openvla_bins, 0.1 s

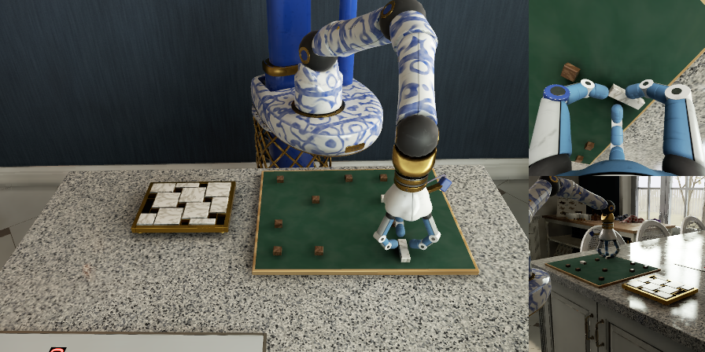R 282 137 962, 6 82 56, -7 57 -82, 27, tips 0 -22 132, 19 11 132, -19 11 133. Base. Camera 694, -5 -82 -56

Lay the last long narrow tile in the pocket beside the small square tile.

128 128 128 128 128 128 49 128 128 128 128 128 128 128 128 128 128 128 128
